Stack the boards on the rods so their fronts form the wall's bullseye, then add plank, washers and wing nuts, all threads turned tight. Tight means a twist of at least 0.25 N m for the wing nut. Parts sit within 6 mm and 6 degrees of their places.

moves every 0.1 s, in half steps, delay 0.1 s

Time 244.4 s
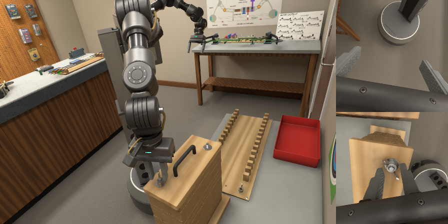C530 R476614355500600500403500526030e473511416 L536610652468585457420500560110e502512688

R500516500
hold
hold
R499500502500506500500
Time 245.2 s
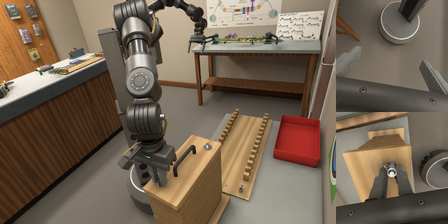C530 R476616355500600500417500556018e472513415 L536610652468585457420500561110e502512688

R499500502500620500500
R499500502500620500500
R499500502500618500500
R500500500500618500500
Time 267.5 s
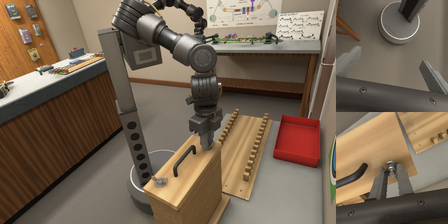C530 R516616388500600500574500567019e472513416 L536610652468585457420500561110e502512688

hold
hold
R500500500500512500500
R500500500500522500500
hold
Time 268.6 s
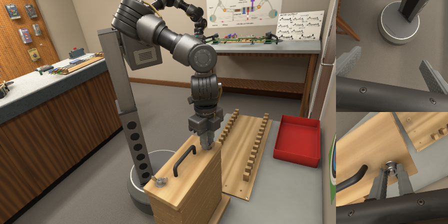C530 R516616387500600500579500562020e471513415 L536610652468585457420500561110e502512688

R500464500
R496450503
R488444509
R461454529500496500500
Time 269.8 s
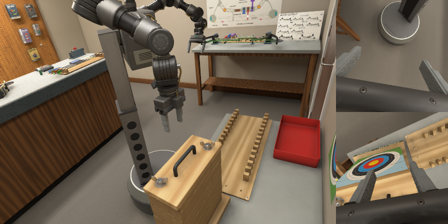C530 R485606410500600499562501578076e437498428 L536610652468585457420500561110e502512688

R457502529
R478502515
R494502503500500500500
hold
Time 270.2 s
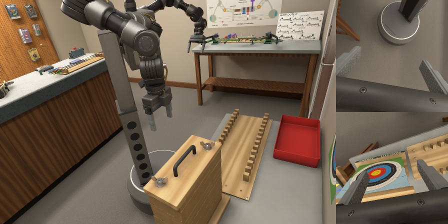C530 R478606416500600499560501580090e432498431 L536610652468585457420500561110e502512688

hold
hold
hold
hold
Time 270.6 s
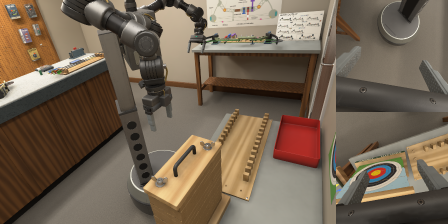C530 R478606416500600499559501580090e432498431 L536610652468585457420500561110e502512688

hold
hold
hold
hold
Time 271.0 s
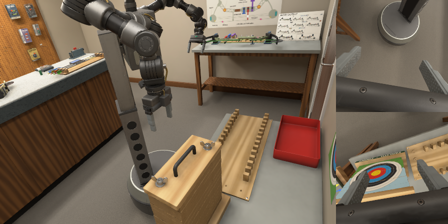C530 R478606416500600499559501580090e432498431 L536610652468585457420500561110e502512688

hold
hold
hold
hold
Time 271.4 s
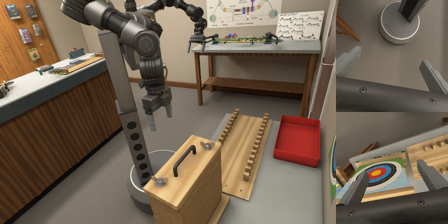C530 R478606416500600499559501580090e432498431 L536610652468585457420500561110e502512688

done
